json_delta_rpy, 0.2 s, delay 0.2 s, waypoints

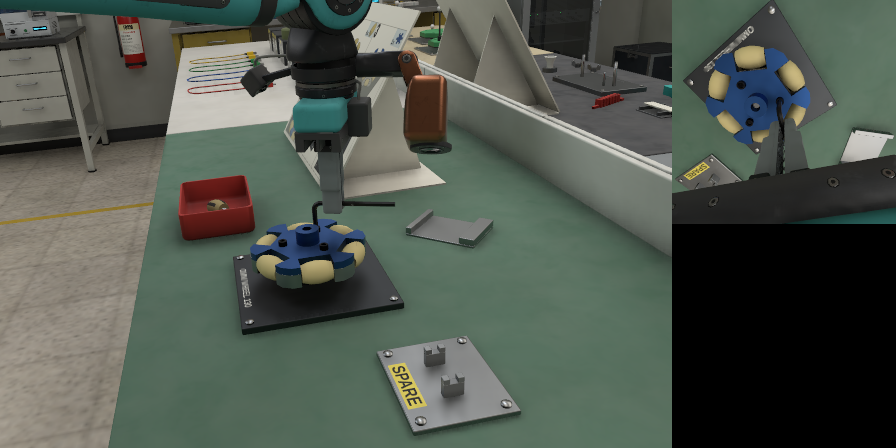R 758 45 942, 0 0 -100, 67 74 0, 4. Camera 441 -515 1194, 45 80 -40, 85 -52 -6

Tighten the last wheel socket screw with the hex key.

{"arm": {"position": {"x": -4.9, "y": -3.8, "z": -0.8}, "rotation": {"roll": -0.1, "pitch": -0.1, "yaw": -16.3}, "grip": 0.00}}
